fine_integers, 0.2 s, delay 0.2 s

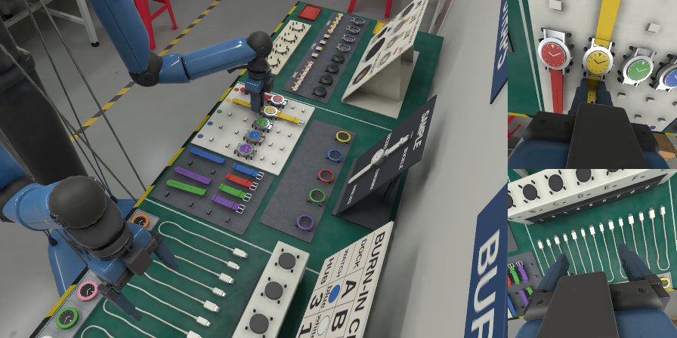R 525 -229 191, 39 0 -92, -2 -100 0, 94. L 369 461 20, 0 1 -100, 7 -100 -1, 19. Camera 796 -383 858, -29 56 -78, 88 48 2
52492,-22913,19115,-30787,269,-6206,9400,36894,46065,1957,-31332,-1031,-52,1888

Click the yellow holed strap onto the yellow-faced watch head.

52702,-22721,19092,-30822,263,-6171,9400,36951,46061,2363,-31400,-1165,9,0
